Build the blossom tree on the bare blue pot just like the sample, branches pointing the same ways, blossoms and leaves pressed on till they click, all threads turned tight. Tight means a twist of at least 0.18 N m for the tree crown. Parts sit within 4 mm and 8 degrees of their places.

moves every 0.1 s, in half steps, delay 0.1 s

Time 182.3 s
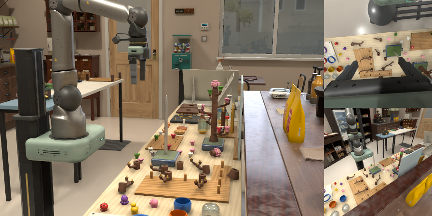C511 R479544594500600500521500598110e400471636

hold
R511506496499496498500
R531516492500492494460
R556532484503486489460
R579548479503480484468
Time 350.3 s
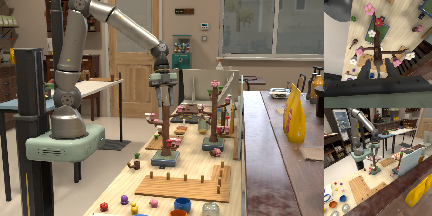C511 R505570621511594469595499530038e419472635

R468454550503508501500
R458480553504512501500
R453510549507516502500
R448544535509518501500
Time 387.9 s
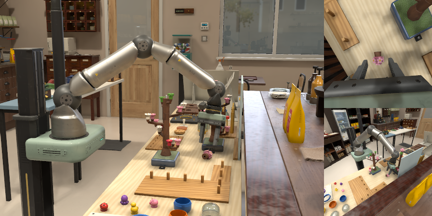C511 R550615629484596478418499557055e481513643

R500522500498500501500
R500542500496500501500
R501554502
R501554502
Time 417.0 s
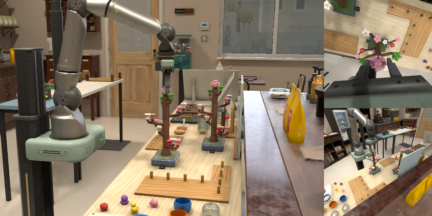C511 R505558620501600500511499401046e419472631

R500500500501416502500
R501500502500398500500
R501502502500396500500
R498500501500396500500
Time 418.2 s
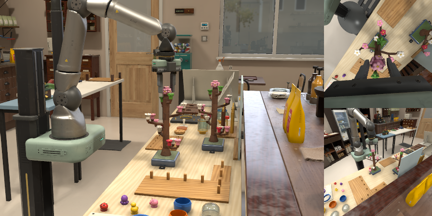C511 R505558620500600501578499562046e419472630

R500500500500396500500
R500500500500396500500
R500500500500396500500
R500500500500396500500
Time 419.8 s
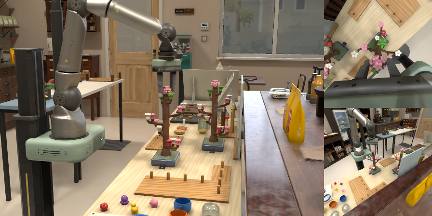C511 R505558619500600499419500442046e419472629

R500500500
hold
R500500500500500500496
hold
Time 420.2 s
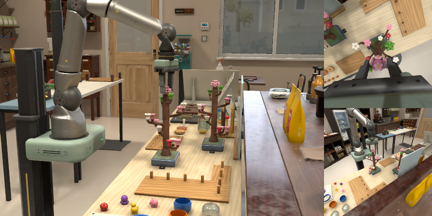C511 R505558620500600499445499417046e419472629

R500500500500500500496
R500500500500500500496
R500500500500500500496
R500500500500500500496
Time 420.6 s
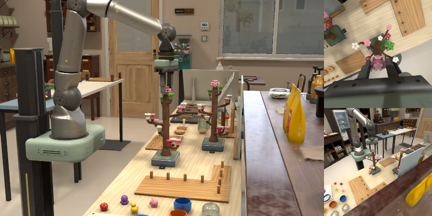C511 R505558620500600499445499416038e419472629

hold
R500500500500500500496
R501500502500508500505
R501500502500546500500
R500500500499584498500
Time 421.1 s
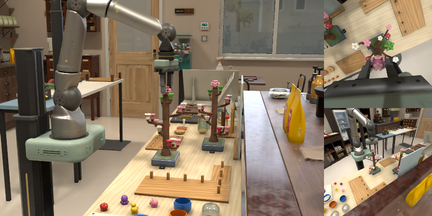C511 R505558619500600499443499418036e419472629

R500500500499600498500
R501500502500604500500
R501500502500604500500
R501500502500604500500
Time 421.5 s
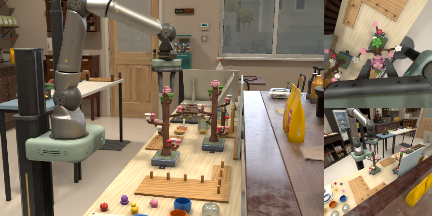C511 R505558619500600499403500474036e419472629

R501500502500606500500
R501500502500606500500
R501500502500604500500
R501500502500604500500
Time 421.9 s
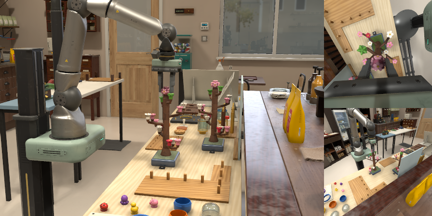C511 R505558619499600499414500552036e420472629

R501500502500604500500
R501500502500604500500
R503500501500604500500
R503500501500604500500
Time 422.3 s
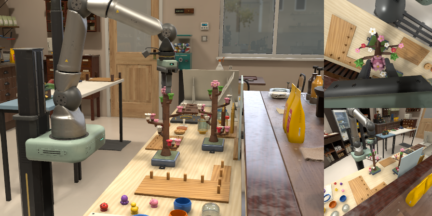C511 R505558620499600500476500597036e420472630

R503500501500606500500
R503500501499606498500
R503500501499604498500
R503498501500604500500
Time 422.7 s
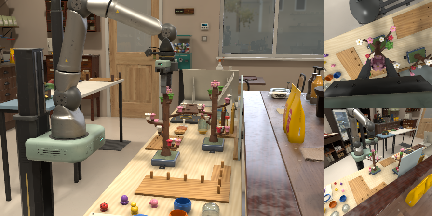C511 R505558620499600501545500589036e420472630

R502498499500604500500
R502498499500604500500
R502498499500606500500
R502498499500606500500
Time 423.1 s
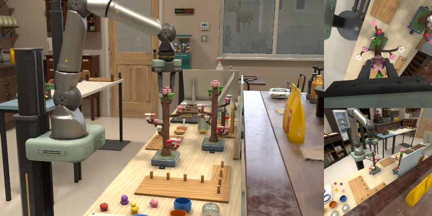C511 R505558620500600501598500522036e420472630

R502498499498604501500
R500498500498604501500
R500498500500604500500
R500498500500606500500
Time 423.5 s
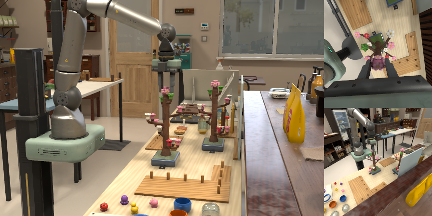C511 R505558620501600500584500445036e419472631

R500498500500606500500
R500498500500598500500
R500498500500560500500
R500498500500520500500
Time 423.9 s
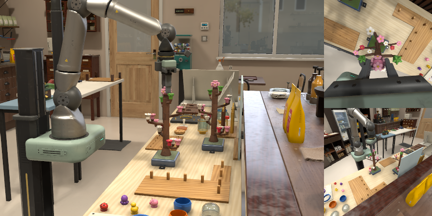C511 R505558620501600500521500402036e419472631

R500498500500504500500
hold
hold
hold
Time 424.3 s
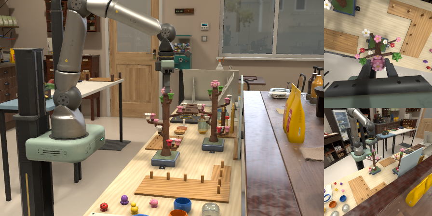C511 R505558620501600500511500401036e419472631

R500498500500500500510
hold
hold
hold
R500500500500492500500
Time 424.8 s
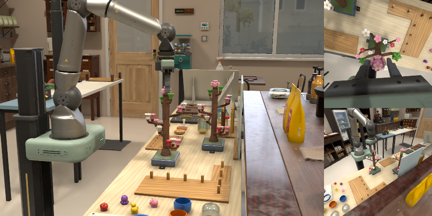C511 R505557620501600500511500401046e419472631

R500500500500454500500
R500500500500416500500
R500502500500398500500
R500502500500394500500
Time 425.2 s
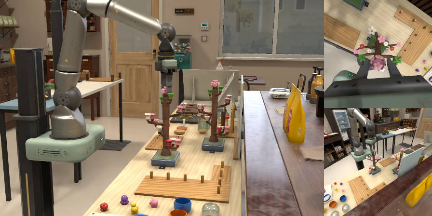C511 R505557620501600500543500410046e419472631

R500500500500394500500
R500500500500394500500
R501500502500394500500
R500500500500394500500
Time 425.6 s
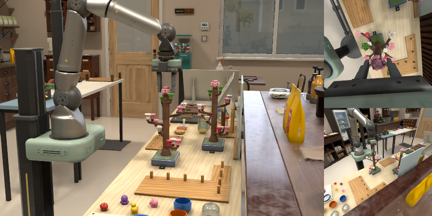C511 R505558620501600501595500469046e419472631

R498500501500394500500
R498500501500394500500
R500500500500394500500
R502500499500394500500
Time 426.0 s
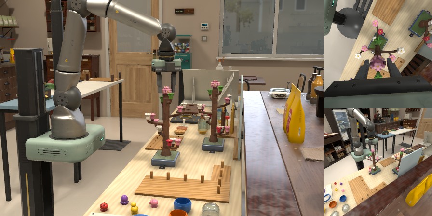C511 R505558620500600501592500538046e419472630

R500500500500394500500
R500498500500394500500
R500498500500394500500
R500500500500394500500
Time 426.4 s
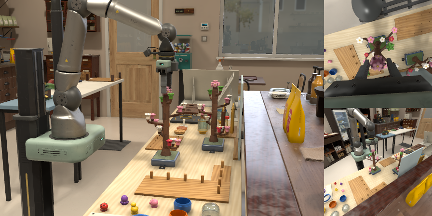C511 R505558620500600501527500596046e420472630

R500500500500394500500
R500500500500394500500
R500500500500394500500
R499500498500394500500
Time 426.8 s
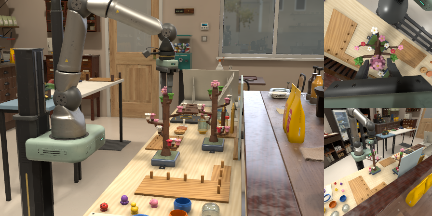C511 R505558620499600500449499586046e420472630

R499500498500396500500
R500500500500396500500
R500500500499394498500
R500500500499394498500
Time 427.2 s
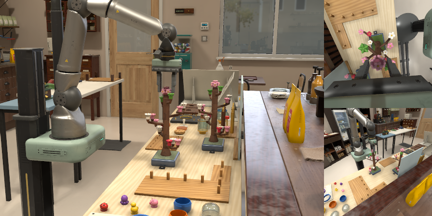C511 R505558620499600500403499523046e420472629

R500500500500394500500
R500500500500394500500
R500500500500394500500
R501500502500400500500
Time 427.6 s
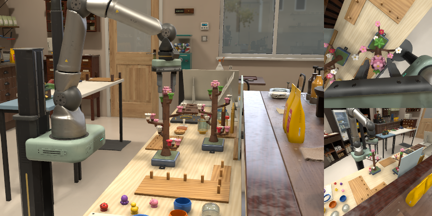C511 R505558619500600499416500446046e419472629

R502502499500438500500
hold
R498500501500498500500
R500500500500500500496
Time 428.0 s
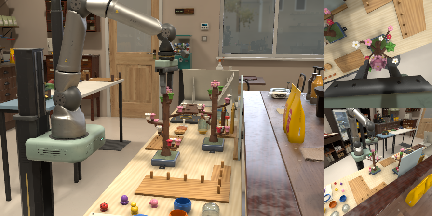C511 R505558620501600499451500413046e419472629

R500500500
R500500500500500500496
hold
R500500500500500500496
